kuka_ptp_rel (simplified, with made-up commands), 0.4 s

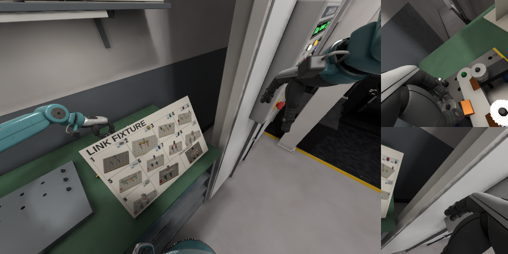R joints 89 48 -44 131 74 -115 68, 405 -208 357, 0 0 -100, 100 0 0, 96, tips 15 -12 123, 21 106 124, 4 106 125. L joints 67 65 -71 75 97 -47 -27, 550 429 87, -1 0 -100, -88 47 1, 15, tips 28 -33 123, 23 -66 125, 5 -59 123. Torso joints 356. Base. Camera 134 3 556, 72 2 -69, 3 -100 0

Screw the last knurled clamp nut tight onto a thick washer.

R: PTP_REL {A1 0.09, A2 -0.42, A3 -0.34, A4 -0.39, A5 -0.33, A6 -0.04, A7 -0.06}
L: PTP_REL {A1 4.51, A2 -14.57, A3 5.33, A4 -30.37, A5 11.51, A6 -26.84, A7 -47.26}
L: GRIP(0.0)
L: SET_thumb({thumb_x -4.7, thumb_y 0.6, thumb_z -0.6})
L: SET_index({index_x -0.3, index_y 1.1, index_z -0.8})
L: SET_middle({middle_x -0.3, middle_y -1.3, middle_z 0.5})
SET_base({forward -0.2, left -0.3, turn_left -0.02})
